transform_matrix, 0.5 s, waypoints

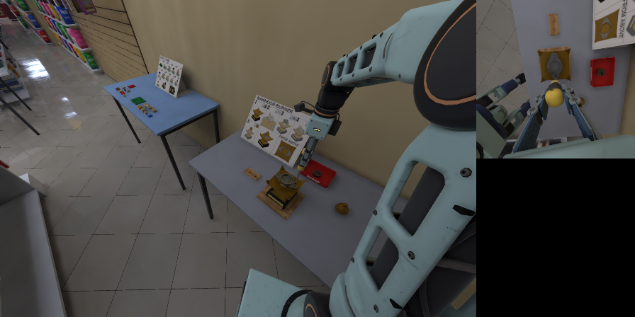R 480 70 317, -1 -1 -100, 97 -24 -1, 30. Base. Camera -4 162 749, 66 23 -72, 34 -94 0
matrix: 0.242 0.970 -0.006 0.480 0.970 -0.242 -0.005 0.070 -0.007 -0.005 -1.000 0.317; gripper: 0.030
base: 0.000 0.000 0.000

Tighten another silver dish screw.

matrix: -0.805 0.593 -0.007 0.480 0.593 0.805 0.000 0.070 0.006 -0.004 -1.000 0.317; gripper: 0.021
